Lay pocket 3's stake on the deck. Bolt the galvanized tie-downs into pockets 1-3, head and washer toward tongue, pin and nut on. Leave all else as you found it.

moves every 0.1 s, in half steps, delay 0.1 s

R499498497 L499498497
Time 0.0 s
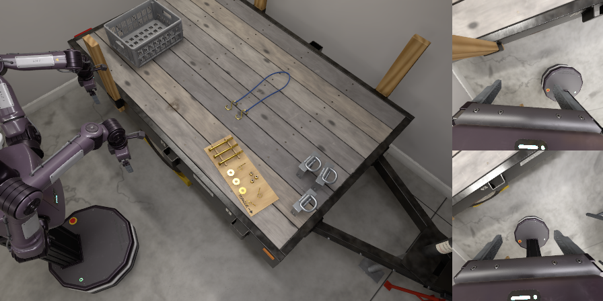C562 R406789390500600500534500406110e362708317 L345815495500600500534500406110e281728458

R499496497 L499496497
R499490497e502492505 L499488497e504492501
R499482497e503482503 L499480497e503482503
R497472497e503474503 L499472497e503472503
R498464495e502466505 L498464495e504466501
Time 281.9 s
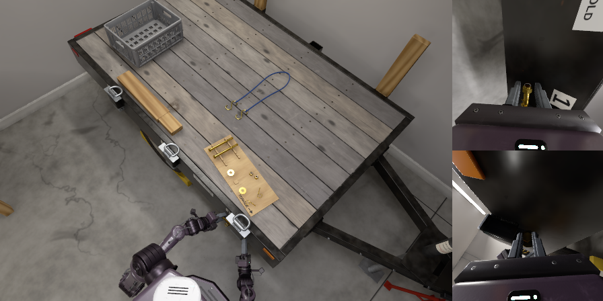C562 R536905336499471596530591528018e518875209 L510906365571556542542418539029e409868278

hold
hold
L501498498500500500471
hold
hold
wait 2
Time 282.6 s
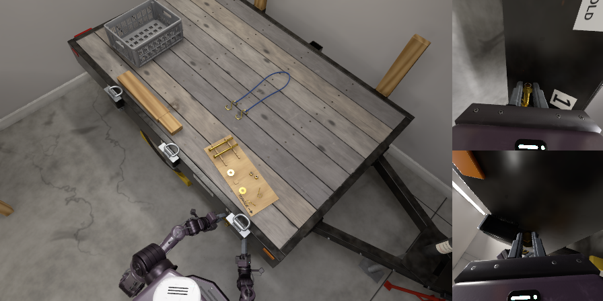C562 R536905336500471596530591528018e518875209 L510906365571557542542418539019e409868278

hold
L501498498503500499500
R500498500493500508500 L503498499510500489500
R500498500483500517500 L503498499524500474500
R498498499475500529500 L503496499537500460500
R498500499470500538500e462500470 L503496499547500451500
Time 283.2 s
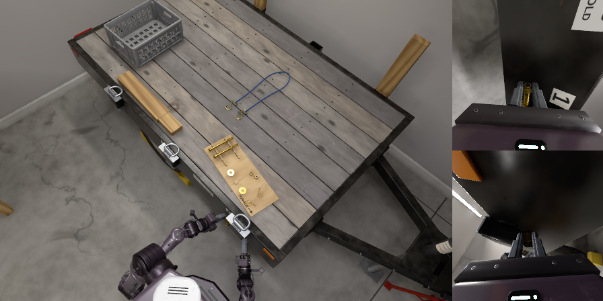C562 R536905336501478597524595521018e515875206 L510906365576545546534411531018e408867275

R498500499467500539500 L501494498550500448500
R500500500467500541500 L501494498551500446500
R500500500467500541500 L501494498551500446500
R499500497467500539500 L501494496551500446500
R499500497471500534500 L499494496544500452500
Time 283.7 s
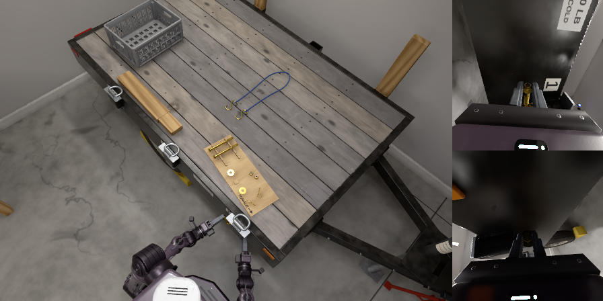C562 R536906336503513599488599488018e506875200 L510905365583479552485402485018e414871278

R498500499477500528500 L499494497534500463500
R498498499488500517500 L499494497520500479500
L499496497507502492500
hold
R501498498 L501496498500500500500
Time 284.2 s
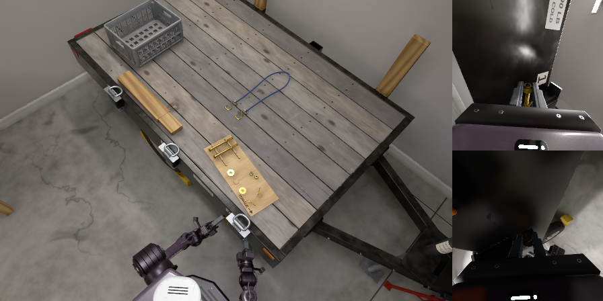C562 R536906336499531595468590470018e504875202 L510905365571444542459418461018e425874295

hold
L501498498500500500511
hold
hold
hold
hold
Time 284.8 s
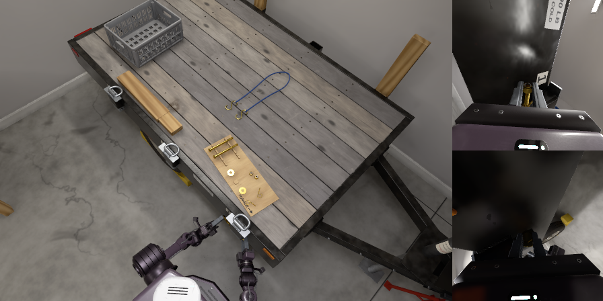C562 R536906336499531595468590470018e505875202 L510905365571444542459418461022e425874295

hold
hold
R500498500509500493500 L500498500490500511500
R500498500519500483500 L500500500476500526500
R499498497526500473500 L501502498463500538500
R499498497533500465500 L501502498455500550500e445474415
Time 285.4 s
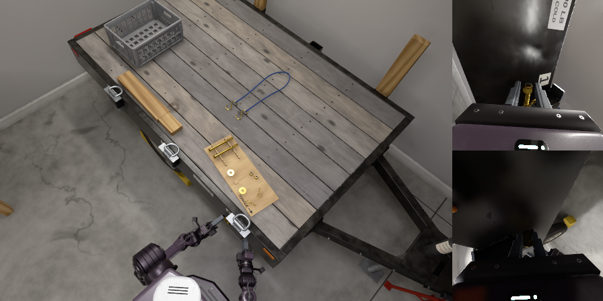C562 R536906336500524597475594477018e505875201 L510905365576455546467411468029e421874288

R501496498537500462500 L498504499451500555500
R500496500535500461500 L500504500449500556500
R500496500535500461500 L501504498449500556500
R499496497537500462500 L499504497449500554500
R499496497533500467500 L497504497456500548500
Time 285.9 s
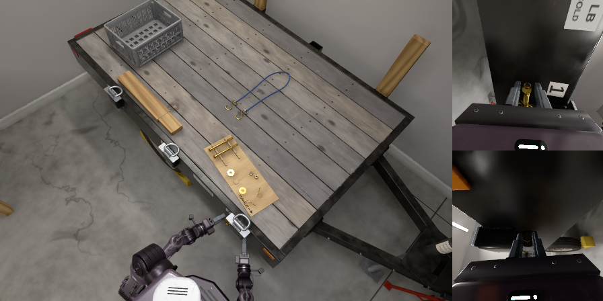C562 R536905336503490599510599509018e511875203 L510906365583521552516402514029e409867272

R501496498524500472500 L499502497465500539500
R501498498514500484500 L498502499481500525500
hold
L499498497499500502500
hold
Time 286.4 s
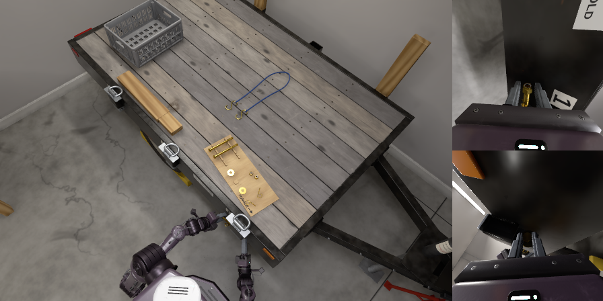C562 R536905336499471596530591528018e518875209 L510907365571556542543418538029e409869278

hold
L501500498500500500471
hold
hold
hold
hold
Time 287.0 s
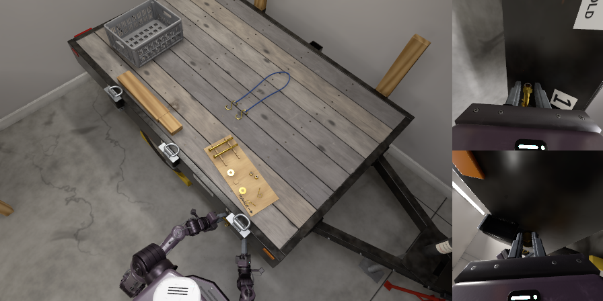C562 R536905336500471596530591527018e518875208 L510907365571557542543418539021e409869278

hold
L499498497501500498500
R498498499493500508500 L501498498511500487500
R498498499485500518500 L501496498524500474500
R499498497475500529500 L501496498537502462500
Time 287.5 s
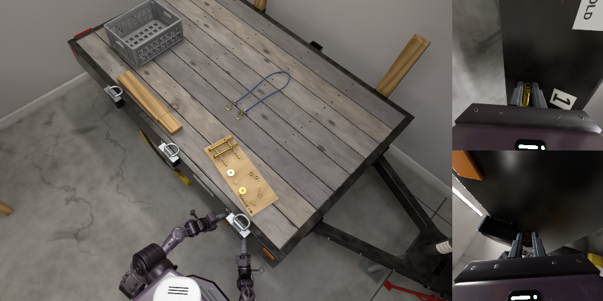C562 R536905336501476597526594523018e517875208 L510906365575549545537413533018e409868276

R500498500468500538500 L503494499545502450500
R500500500467500539500 L501494498549500445500
R500500500469500540500 L501494498551500446500
R500500500467500541500e479498493 L501492498551500446500
R501500498467502541500 L501494496551500446500
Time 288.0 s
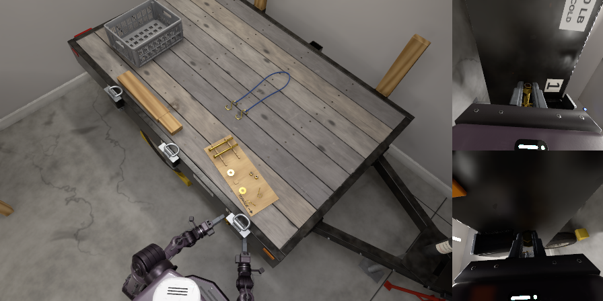C562 R536906336503509600492599492018e506875201 L510905365583486553490401490018e413869274

R499500497471502534500 L499494496544502454500
R498500499478500526500 L499494497533502465500
R499500497488500517500 L499496497520500479500
L499496497507500492500
R499498497
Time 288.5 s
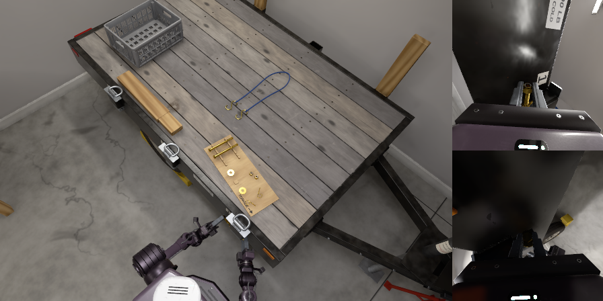C562 R536906336499531595468590470018e504875202 L510905365571444542459418461018e425874294

hold
L498498499500502500511
hold
hold
hold
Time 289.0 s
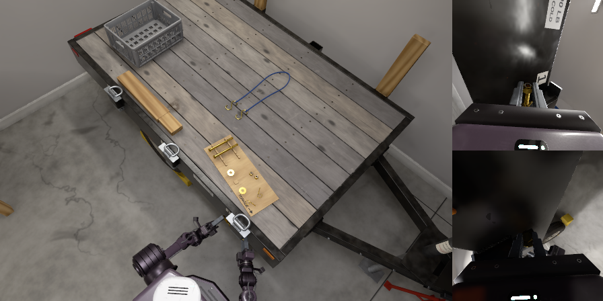C562 R536906336499531595468590471018e503875202 L510904365572444542459418461025e425874295

L501498498
R501498498509500493500 L503500499490500511500
R501498498517500483500 L503500499476500526500
R499498497526500473500 L501500498463500538500
R498498499533500465500 L501502498455500550500e446474411
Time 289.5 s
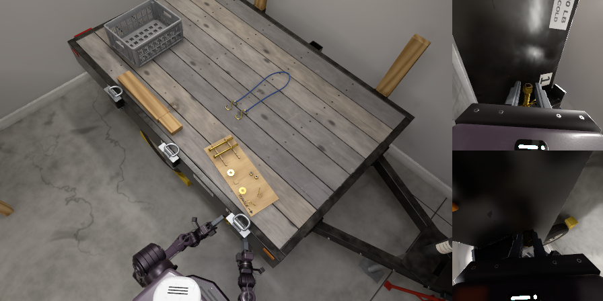C562 R536906336502522598477595479018e504875201 L510905365578460548470409472029e421874288

R500496500535498461500 L500504500451500555500
R500496500535498459500 L500504500449498556500
R500498500537500460500 L500504500449498556500
R499496497537500462500 L499504497451500555500
R499496497531500466500 L497504497456500548500
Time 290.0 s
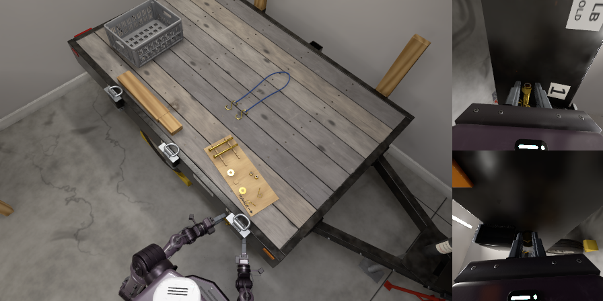C562 R536905336503485599514598514018e510875203 L510906365581528551521404519029e410867271

R501498498524500474500 L497502497465500539500
R501498498514498484500 L499500497479500524500
L498500499
hold
hold
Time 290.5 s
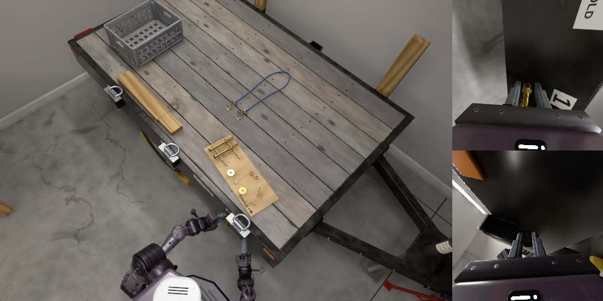C562 R536905336499471596530591528018e518875209 L510906365571557542542418539029e410869277

L501498498500500500471
R498498499
R498498499500500500500 L501498498
hold
R499498497
hold
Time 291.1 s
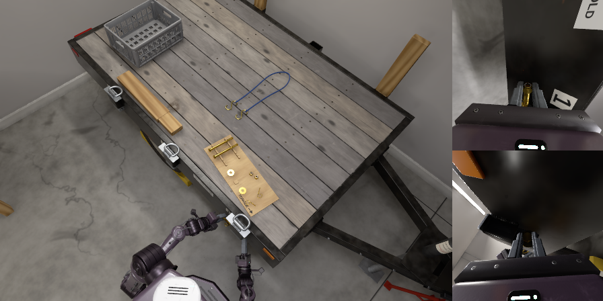C562 R536905336500471596530591528018e518875209 L510907365571557542542418539018e410869277

L501498498503500499500
R501498498493500508500 L501498498512500489500
R500498500483500519500 L500496500524500474500
R498498499475500529500 L501496498537502460500
R499498497470500536500 L503494499547502451500
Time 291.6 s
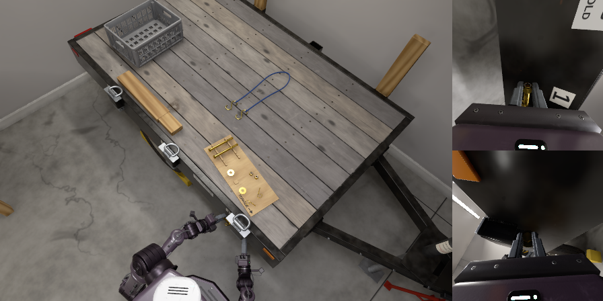C562 R536905336502484599518597515018e512875205 L510906365580534550526406523018e409867272

R501498498467500539500 L501494498550500448500
R500500500467500539500e471498486 L501494498551500446500
R500500500467502539500 L501494498551500446500
R501500498467502539500 L501494498550500448500
R501500498470500536500 L499494497544502454500
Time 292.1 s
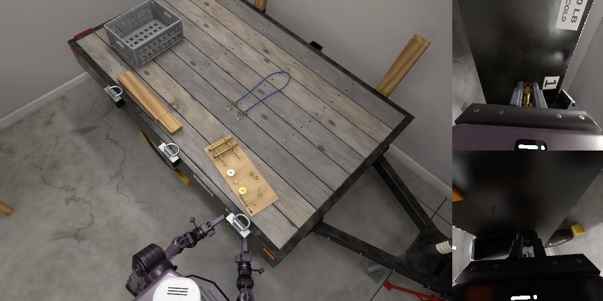C562 R536906336503516599485598484018e505875201 L510905365581472551479404480018e415871278

R500500500477500528500 L499494497534502463500
R501498498488500517500 L498496499521500478500
hold
R499498497
hold
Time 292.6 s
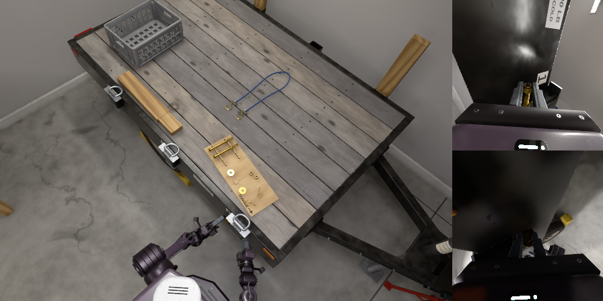C562 R536906336499531595468590470018e503875202 L510905365571444542458418461018e425874295

hold
L499498497500500500511
hold
hold
hold
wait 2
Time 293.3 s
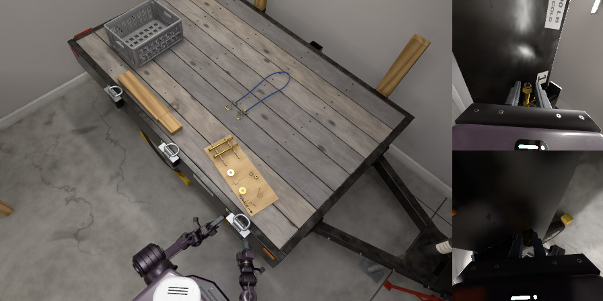C562 R536906336499531595468590470018e503875202 L510905364571444542459418461029e425874295

hold
R501498498509500493500 L503498499490500511500
R501498498519500481500 L503500499476500526500
R499498497526500473500 L501500498465500541500e448482418
R498498499531500466500 L503502499455500550500
R498498499535500461500 L500504500449500554500
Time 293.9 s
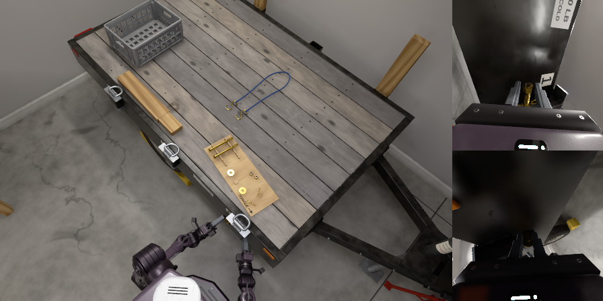C562 R536906336502518598480596482018e504875201 L511905365580466549475406476029e418872283

R500496500537500460500 L500504500449500554500
R500496500537500462500 L500504500449500556500
R500496500535500461500 L499504497449500554500
R501496498531500466500 L497502497458500549500
R501498498524500474500 L497502497465500539500
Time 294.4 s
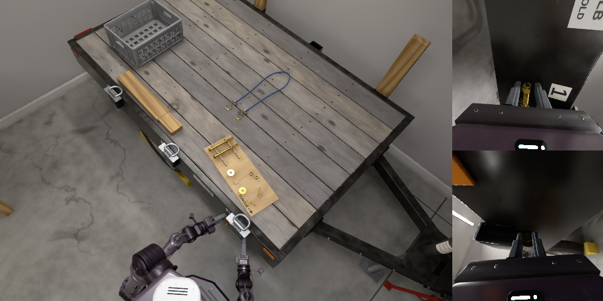C562 R536905336503483598518597516018e512875205 L511906365580534549525406524029e410867271

R499498497514500484500 L498502499479500524500
hold
R498498499 L499498497
hold
L501500498500500500471
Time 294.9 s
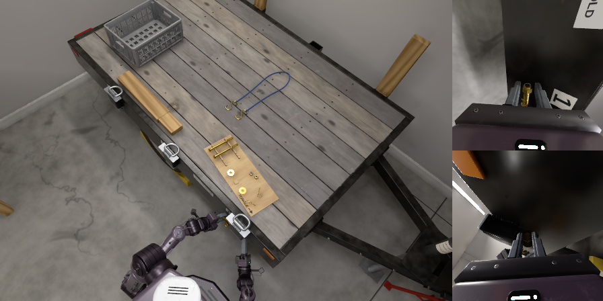C562 R536905336500471596530591528018e518875209 L510906365571557542542418539029e411869277

L500500500
hold
hold
hold
hold
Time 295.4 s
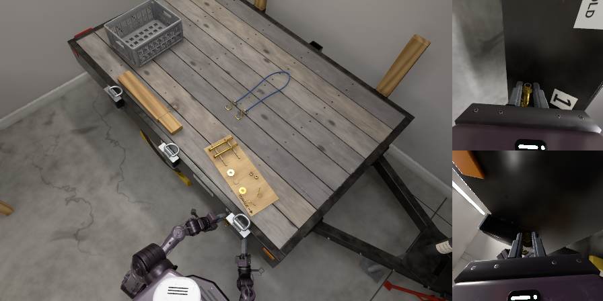C562 R536905336500471596530591528018e518875209 L510907365571557542543418539019e411869277

hold
R501498498493500508500 L501498498510500489500
R500498500483500517500 L503496499524500474500
R499498497475500529500 L503496499537500460500
R499500497470500538500 L503494499547500451500
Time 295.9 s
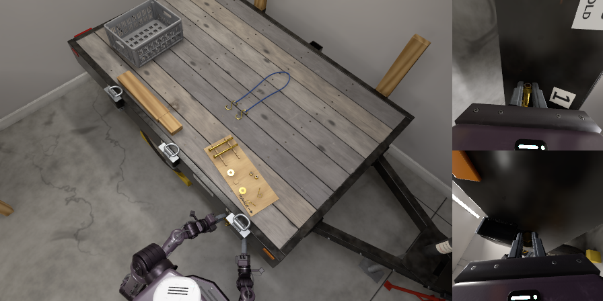C562 R536905336501481598522596519018e515875206 L510906365578541548531409528018e410868273

R498500499467500539500 L501494498551500446500
R500500500467500539500e472498484 L501494498551500446500
R500500500467500541500 L501494496551500446500
R501500498467500541500 L501494496551500446500
R501500498471502534500 L499494496544502454500
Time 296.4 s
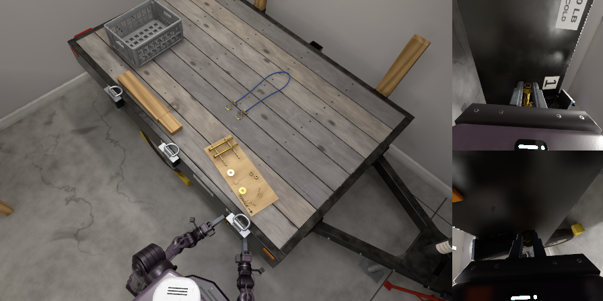C562 R536906336502516599484597484018e505875201 L510905365581471551479404480018e416871278

R498500499478502526500 L499494497533502465500
R498498499488500517500 L498496499520502479500
hold
R501498498
L499498497500500500500
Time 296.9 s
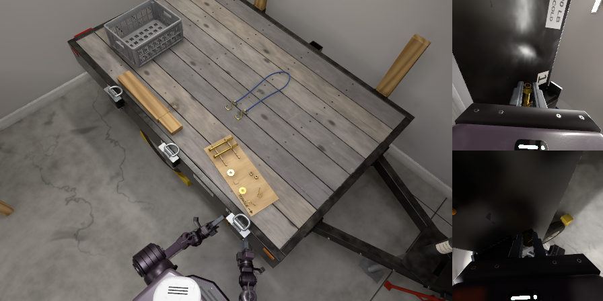C562 R536906336499531595468590470018e503875202 L510905365572444542459418461018e425874295

hold
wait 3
R503498499
hold
hold
hold
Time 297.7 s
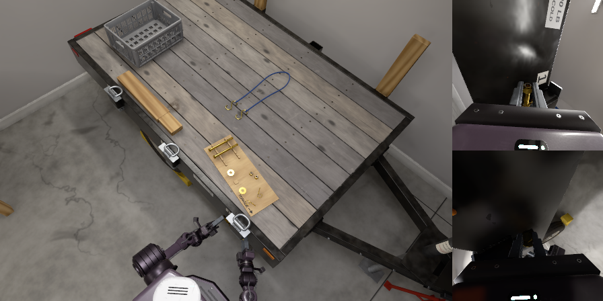C562 R536906336499531595468590470018e503875203 L510905365571444542459418461018e425874295

L499498497501502498511
hold
hold
hold
hold
hold
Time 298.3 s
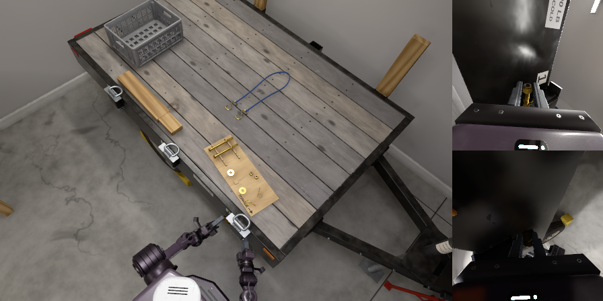C562 R536906336499531595468590470018e503875202 L510905365571443542458418460029e425874295

R501498498505500498500 L501498498495500507500
R501498498513500488500 L503500499483500519500
R499498497521502478500 L503500499470500532500
R498498499530502468500 L503500499459500545500e451480411
R497496501536500464500 L500502500452500553500
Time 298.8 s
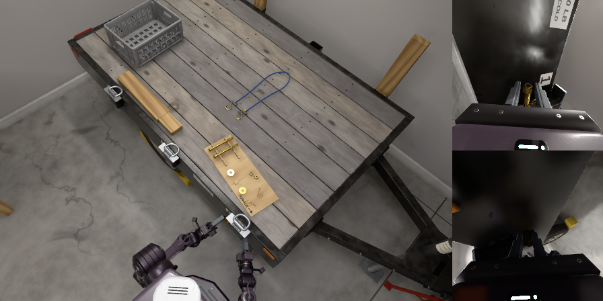C562 R536906336502522598477595479018e503875201 L511905365578460548470409472029e420873285

R500496500537498462500 L498504499449500554500
R500496500535498459500 L500504500449500554500
R500496500537500460500 L501504498449500556500
R499496497534500463500 L499504497452500553500
R501496498528500469500 L497504497461500546500
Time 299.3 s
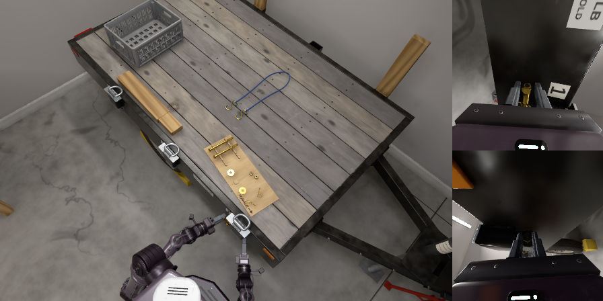C562 R536905336502483598518597517018e514875206 L511906365580534549525406524029e410868272

R501498498520500479500 L497502497474500533500
R499498497510500491500 L497500497488500515500
L498500499497500503500
hold
L501498498
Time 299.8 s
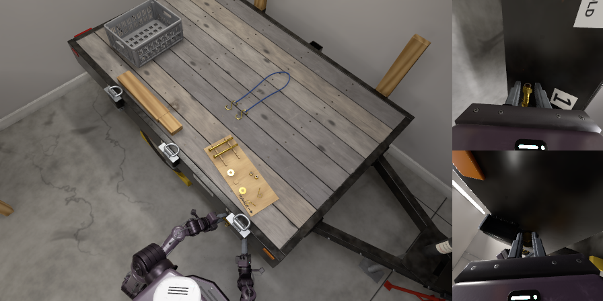C562 R536905336499471596530591528018e518875209 L510907364571556542542418539029e411869276

R500498500
hold
hold
R498498499
hold
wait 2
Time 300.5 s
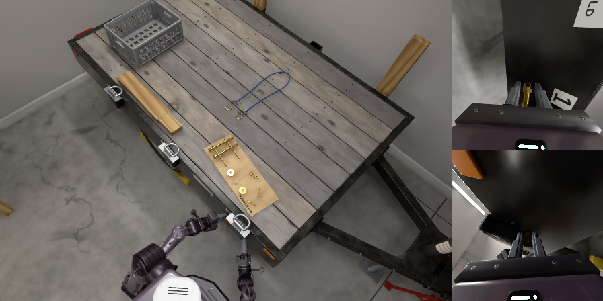C562 R536905336499471596530591528018e518875209 L510907364571556542542418538029e411869276

L498498499500500500471
hold
L501498498
hold
hold
hold
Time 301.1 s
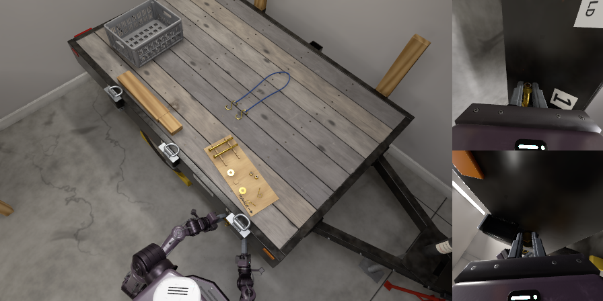C562 R536905336499471596530591528018e518875209 L510907364571557542542418539018e411869276

R500498500497500503500 L501498498506500496500
R500498500489500513500 L501498498517500483500
R499498497479500524500 L503496499531500466500
R498498499472500533500 L503496499541500455500
R500500500468500538500 L500494500548500447500
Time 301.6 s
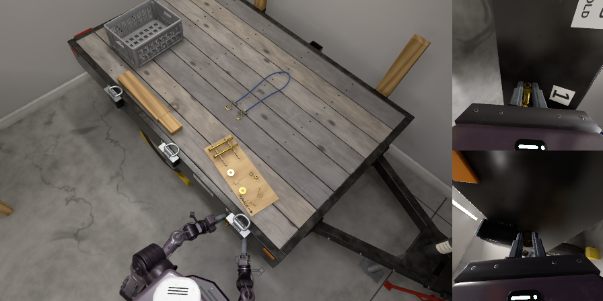C562 R536905336502484599518597515018e513875206 L511906365580535549526406524018e410868272

R500500500467500541500 L501494498551500446500
R500500500467502541500 L501494498551500446500
R501500498467502539500e480498495 L501494498551500446500
R501500498470500538500 L501494498547500449500
R499500497474500531500 L499494497540502459500
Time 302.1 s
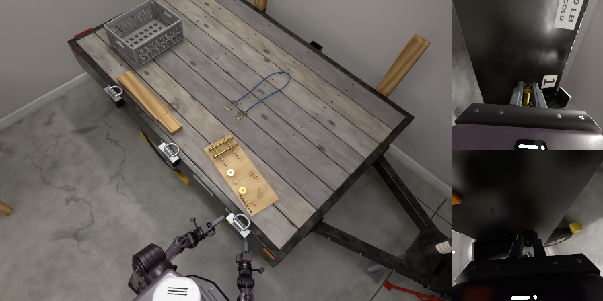C562 R536906336502519598481596481018e504875201 L511905364579465550474407476018e417872280

R499498497481500523500 L499494497527502471500
R501498498492500512500 L498496499513500488500
R501498498 L498496499503500497500
hold
hold
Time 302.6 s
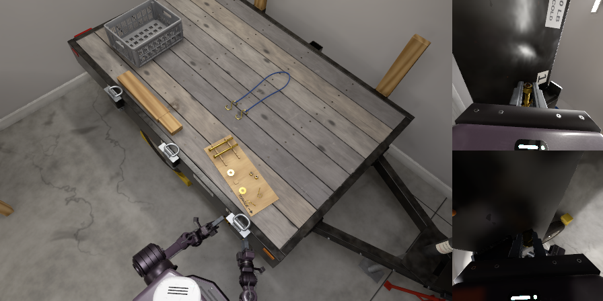C562 R536906336499531595468590470018e503875203 L510905364571444542459418460018e425874295

L500498500500500500511
hold
hold
hold
R501498498505500498500 L501498498494500504500
R500498500513500488500 L501500496483500517500
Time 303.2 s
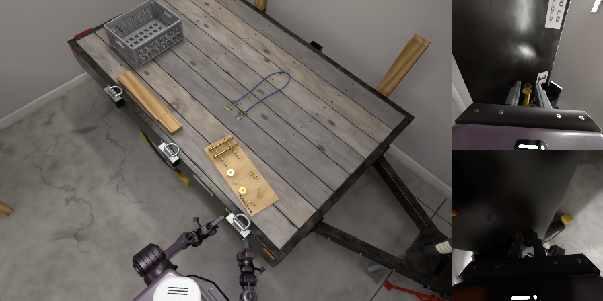C562 R536906336499531595469590471018e503875203 L510905365572445542459417461029e425874295

R498498499523500476500 L503500497470500532500
R499498497530500468500 L503502499459500545500e451480409
R500496500534500463500 L500502500452500553500
R500496500537500462500 L498504499449500554500
R500496500537500462500 L500504500449500554500
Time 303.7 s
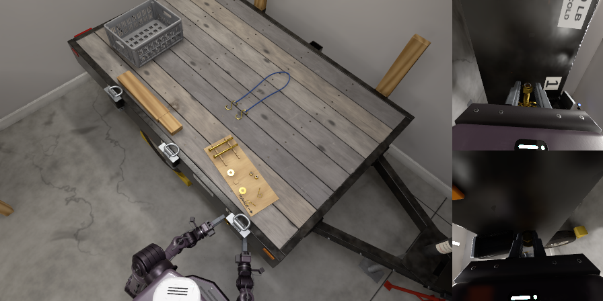C562 R536906336504505600495600495018e505875201 L511905365584493554495400495029e415870275

R498496499537500462500 L501504498449500556500
R499496497534500463500 L499504497452500553500
R501496498528500469500 L497504497461500544500
R500496500520500479500 L496502499474500531500
R498498499510500489500 L496500499486500516500
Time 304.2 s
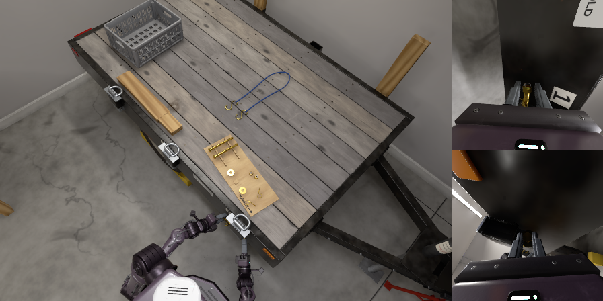C562 R536905336500473596528593526018e516876208 L511906364573552544539415536029e411869273

R499498497 L499498497496500505500
hold
L501500498
hold
L501498498500500500471
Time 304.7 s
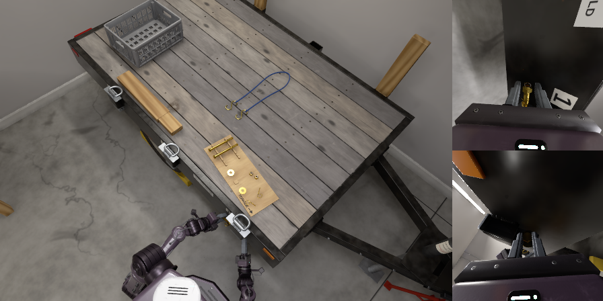C562 R536905336499471596531591528018e518875209 L510907364571557542542418539029e412869276

hold
hold
hold
hold
hold
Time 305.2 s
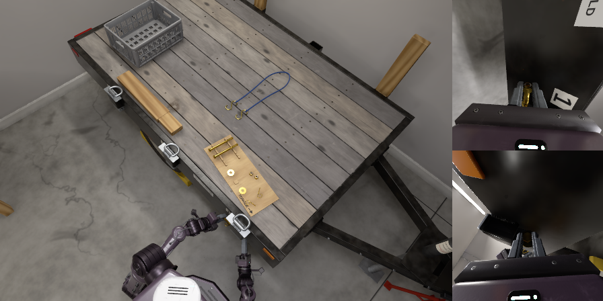C562 R536905336499471596530591528018e518875209 L510907364571557542543418539018e412869276

R500498500499500502500 L498498499503500499500
R500498500493500508500 L500498500511500487500
R501498498483500517500 L501498498524500474500
R498498499475500529500 L503496499537500462500
R500498500470500538500 L502494501544502452500
R498500499467500539500 L501494498551502446500
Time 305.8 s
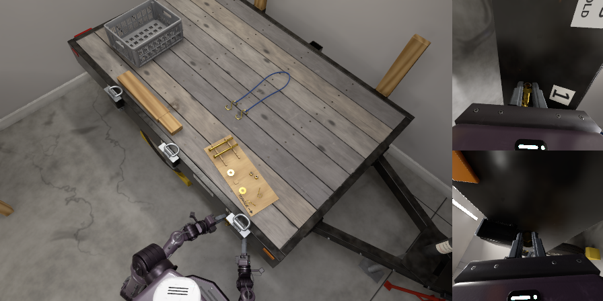C562 R536905336502484599518597516018e512876205 L511906365580535550526406524018e411868270

R500500500467502539500 L501494498551500444500
R500498500467502541500 L501494498551500446500
R501500498467500541500e485498499 L501494496550500448500
R501500498471500534500 L499494497544500454500
R500498500478500526500 L499494497534502463500
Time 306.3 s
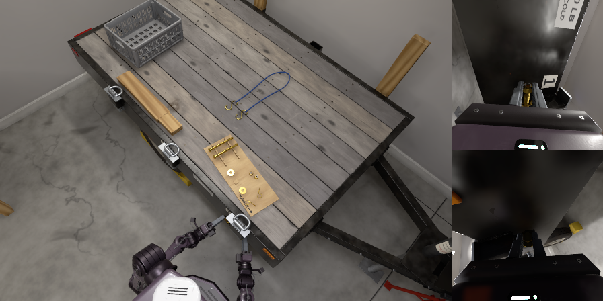C562 R536906336502520598480596481018e503875202 L511905364579465550474407475018e419873283

R501498498488500517500 L498496499520502479500
hold
R501498498
L499496497500500500500
hold
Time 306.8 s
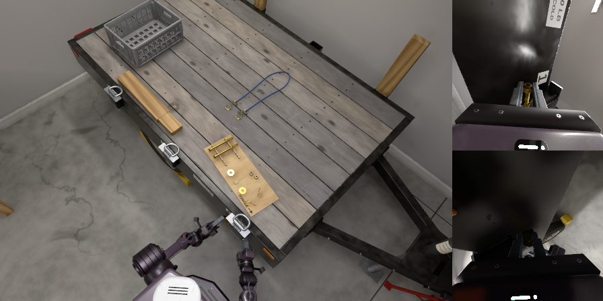C562 R536906336499531595468590470018e502875203 L511905364572444542459418461018e425875295

L498498499501502498511
hold
L498498499500500500500
hold
hold
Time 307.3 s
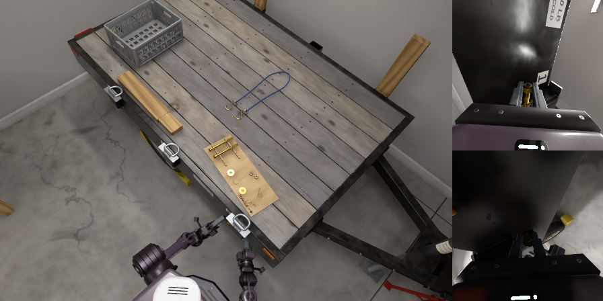C562 R536906336499531595469590470018e502875203 L511905364571444542458418460018e426875295

hold
hold
R498498499509500493500 L503498497490500511500
R498498499519500483500 L503500499476500526500
R501498498526500473500 L501500498463500538500
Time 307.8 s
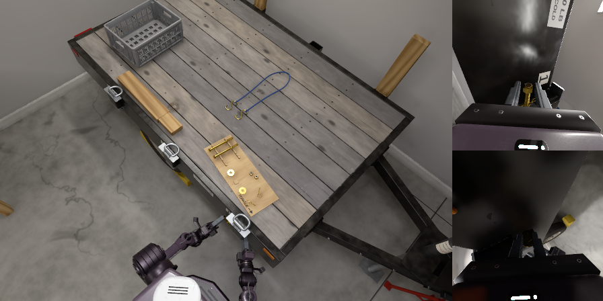C562 R536906336500526596473593475018e502875203 L511905364575451545464413466029e424874292

R501496498533500465500 L501502498455500550500e453476405
R500496500535500461500 L501504498451500555500
R498496499537500460500 L500504500449500556500
R500496500537500460500 L500504500449500556500
R498496499537500462500 L499504497449500554500
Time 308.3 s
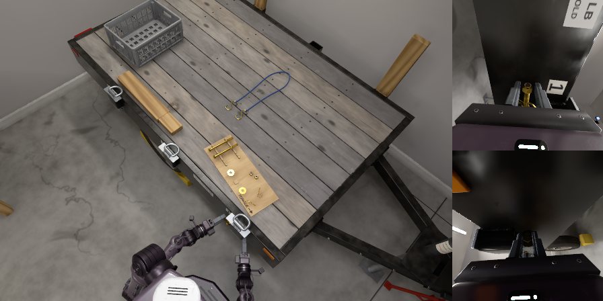C562 R536906336504493600507600506018e507875203 L511906365584514553511401509029e413869270

R499496497530500468500 L497502497456500548500
R499496497524500474500 L497502497465500539500
R501496498516500484500 L498502499481500525500
hold
L499498497499500502500
